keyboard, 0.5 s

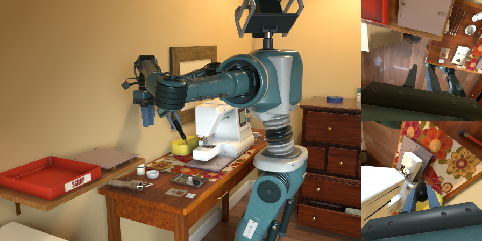R -27 416 1835, 46 89 7, -86 46 -23, 25. L -120 284 1293, 0 100 0, 51 0 86, 23. Base. Camera 1382, 0 21 98, 100 2 0

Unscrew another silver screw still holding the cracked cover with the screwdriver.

R> d23 f7 w24 i20 e39 j3 x25
